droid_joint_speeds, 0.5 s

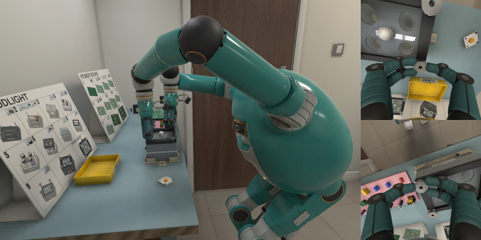R joints 119 53 -59 116 -79 103 -163, 422 -60 89, 1 0 -100, 26 96 0, 15, tips 0 -18 129, 12 15 129, -12 15 129. L joints 154 53 -112 97 -57 72 160, 511 72 90, 0 0 -100, -11 99 0, 15, tips 0 17 129, 12 -15 130, -12 -14 130. Torso joints 317. Base. Camera 437 776 365, -6 -96 -28, -100 7 -3

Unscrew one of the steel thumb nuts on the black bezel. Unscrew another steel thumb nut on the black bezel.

[0.01, 0.00, -0.01, -0.01, 0.01, -0.01, 0.24, 0.85, 0.000, -0.017, 0.007, 0.000, 0.014, 0.004, 0.000, 0.014, 0.004, -0.03, 0.01, 0.05, 0.00, -0.03, 0.03, -0.23, 0.86, 0.000, 0.014, 0.004, 0.000, -0.009, 0.002, 0.000, -0.008, 0.002, 0.000, 0.000, 0.000, 0.000]
